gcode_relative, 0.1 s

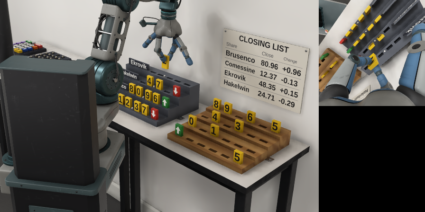R 588 -165 176, 3 4 -100, 82 -58 0, 7, tips 0 -13 157, 124 0 138, 0 13 158, -124 0 138. Base. Camera -1149 -449 764, 90 16 -41, 18 -98 1

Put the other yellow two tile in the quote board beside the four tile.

G91 G1 X10.1 Y20.1 Z-0.8 A0.0 B0.0 C0.0 S0.0
